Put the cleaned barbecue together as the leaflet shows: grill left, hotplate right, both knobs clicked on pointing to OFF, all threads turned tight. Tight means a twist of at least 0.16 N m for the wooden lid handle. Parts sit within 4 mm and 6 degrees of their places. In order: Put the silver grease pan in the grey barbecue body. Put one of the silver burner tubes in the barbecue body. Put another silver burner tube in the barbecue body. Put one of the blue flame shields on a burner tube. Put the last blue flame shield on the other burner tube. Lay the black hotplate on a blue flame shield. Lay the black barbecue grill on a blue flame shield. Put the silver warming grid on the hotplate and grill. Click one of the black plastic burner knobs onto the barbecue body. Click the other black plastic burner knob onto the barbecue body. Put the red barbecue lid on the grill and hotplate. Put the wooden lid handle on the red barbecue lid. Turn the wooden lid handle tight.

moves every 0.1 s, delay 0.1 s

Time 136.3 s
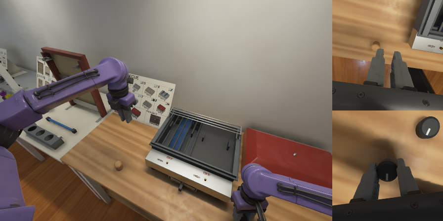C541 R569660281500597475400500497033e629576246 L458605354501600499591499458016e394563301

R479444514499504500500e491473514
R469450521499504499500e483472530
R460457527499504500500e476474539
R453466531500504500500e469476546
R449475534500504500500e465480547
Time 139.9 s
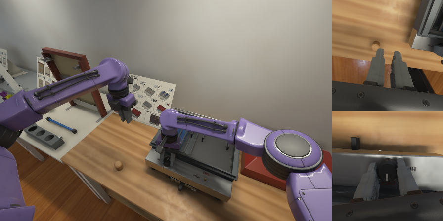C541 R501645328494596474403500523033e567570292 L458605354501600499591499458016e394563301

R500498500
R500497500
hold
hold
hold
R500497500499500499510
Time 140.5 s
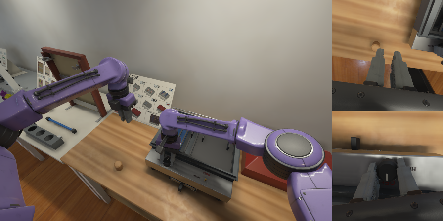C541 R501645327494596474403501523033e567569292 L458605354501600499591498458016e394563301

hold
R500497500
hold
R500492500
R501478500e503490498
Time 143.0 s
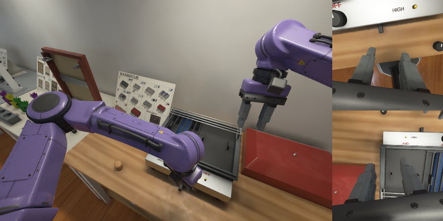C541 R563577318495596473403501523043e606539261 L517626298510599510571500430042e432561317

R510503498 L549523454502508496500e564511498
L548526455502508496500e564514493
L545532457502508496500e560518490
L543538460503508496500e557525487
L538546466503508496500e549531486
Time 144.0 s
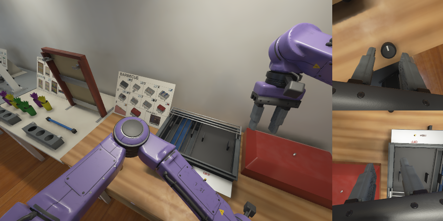C541 R569578317495596473403502523043e609540259 L550657268520597513553500415042e476579310

hold
hold
hold
hold
L500508501
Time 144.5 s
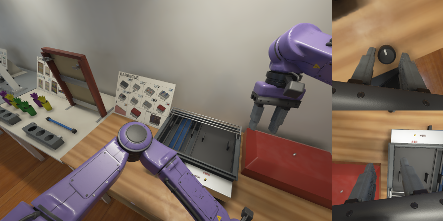C541 R569578317495596473403502523043e609540259 L551663267522597513551500414042e477582310

L500515501e500512499
L500520501
L500518500
L500512500
hold
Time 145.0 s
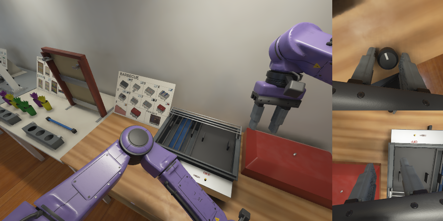C541 R569578317495596473403502523043e609540258 L551669268522597513551500414042e477586309

L500502500
R500500500
L499500500500501500460
L499500500500501500460
L500500500500500500490
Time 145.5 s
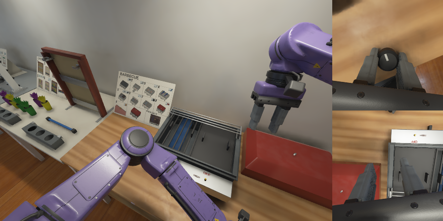C541 R569578317495596473403502523043e609540259 L550670267522597513551500414033e477586309

L500500500500500500490
L500500500500500500490
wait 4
L500483501e498492502
L500465502500499500500e493482506
L498448508500498500500e488471509
L496441515e484466509
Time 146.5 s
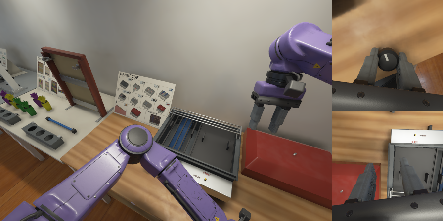C541 R569578317495596473403502523043e609540258 L550665268523597513551500414032e476584310

L493441526500498500500e476465511
L490444536500498500500e467469513
L488452547500497501500e462476513
L486460555500497501500e459482512
L484468560e457490511
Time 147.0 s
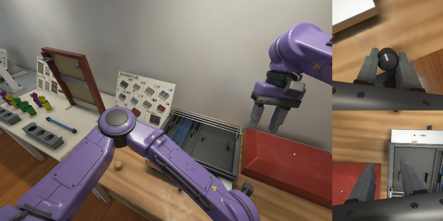C541 R569578317495596473403501523043e609540259 L547641279522596514553500415032e465571315

L483475562500498500500e458495509
L484486562500497500500e464504507
L485499557
L490515540
L494526521
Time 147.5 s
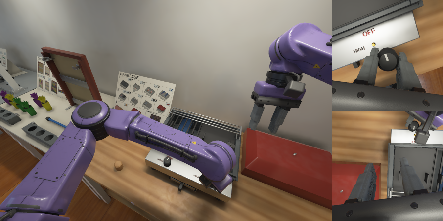C541 R570578317495596473403502523043e609540259 L541632305522597514557500418032e449570318

L498523506
hold
hold
hold
hold
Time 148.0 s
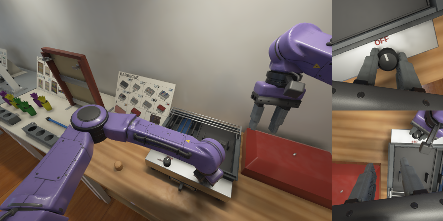C541 R569578317495596473403502523043e609540259 L539639310521597515557500418032e446574319

L500501501500499500500
L500502501
L500506501
L500510500
L500514500e503511500
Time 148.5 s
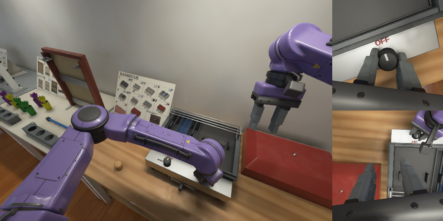C541 R569578317495596473403502523043e609540259 L539641310521597515558500418032e447574319

L500514500
L500513500
L500510501
L500509501
L501511501
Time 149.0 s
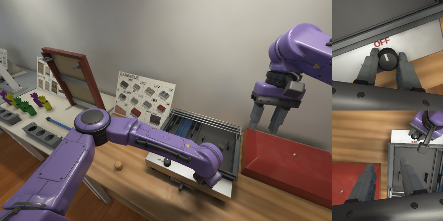C541 R570578317495596473403502523043e610540259 L540645310522596515558500418032e447577319

hold
hold
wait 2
L500504500
L499499499
L499498499
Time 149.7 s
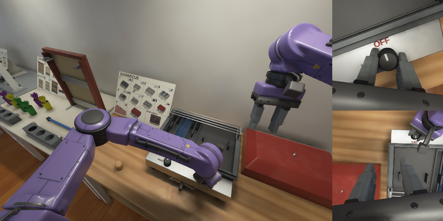C541 R570578317495596473403502523043e610540259 L540645310522596516558500418032e447577319

hold
hold
hold
hold
hold
L499497499499500501510
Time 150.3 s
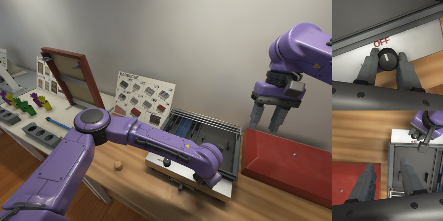C541 R569578317495596473403502523043e609540258 L539645310522596515558500418032e447577319

hold
hold
hold
R508504502501501500479 L500493500
R522510506502503500500 L500480500e498492500
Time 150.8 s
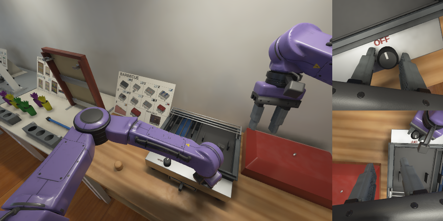C541 R570578317495596473403502523040e609540259 L539644310521597515558500418042e447576319

R539518510503505500500 L500466500e498483499
R552524513504507499500 L500456499e498477498
R559528515505508499500 L493453498e489474498
R562528516505509498500 L479452496e478472497
R562528516505509498500 L463458494e464476496
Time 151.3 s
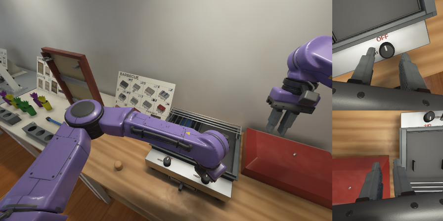C541 R587586322493597478405501531022e615547256 L538628309521597515558500418042e445569319

R561528515505509498500 L448469491e450482494
R561529515505509498500 L444484490e446492493
R562529516505509497500 L447498490
R562530516505509497500 L460506492
R562532516506508497500 L476507496
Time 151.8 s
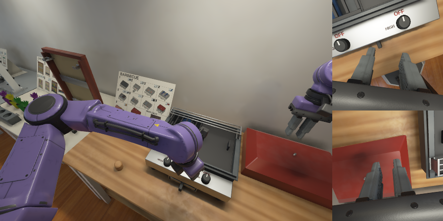C541 R614598329493599485410500544022e622557254 L518619306522596515558500418042e427563316

R560536515506508497500e504524505
R557540515506509497500
R553546514505509497500
R547551513505509496500
R540555511505508496500
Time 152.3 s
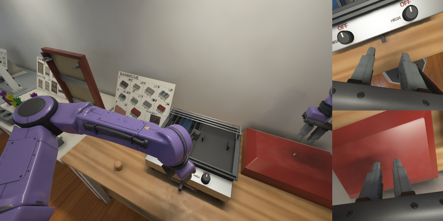C541 R638615335495600493416500555022e622566257 L514620305521597515558500418042e420563315

R531559509505508496500
R522558506505507497500
R513552504504506497500e502523499
R506538503503504498500e502518498
R502521502502503498500e502510498
